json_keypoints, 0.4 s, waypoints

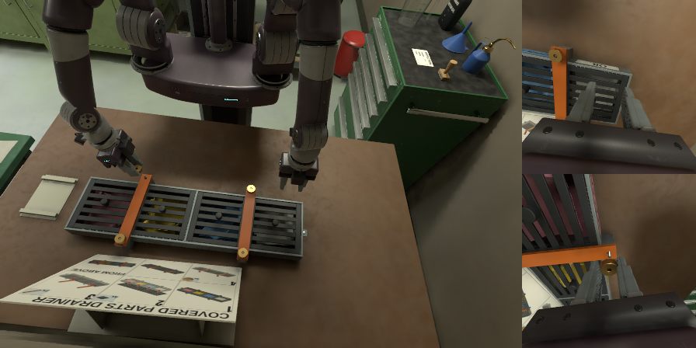R 359 -195 113, -1 25 -97, -100 -7 -1, 27. L 383 278 156, 0 0 -100, 0 100 0, 42. Base. Camera 770 166 812, -53 3 -85, -8 99 8
{"right": {"points": [360.8, -225.1, 229.4, 382.8, -193.4, 113.4, 335.9, -196.6, 113.1]}, "left": {"points": [382.9, 278.0, 275.8, 382.9, 309.1, 155.8, 383.0, 246.8, 155.8]}, "base": [0.0, 0.0, 0.000]}

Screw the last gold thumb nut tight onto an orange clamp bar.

{"right": {"points": [367.5, -217.3, 229.4, 374.1, -182.4, 113.3, 339.6, -196.0, 113.2]}, "left": {"points": [382.9, 277.5, 275.5, 382.0, 308.7, 155.5, 383.0, 246.5, 155.4]}, "base": [-0.1, 0.7, 0.000]}
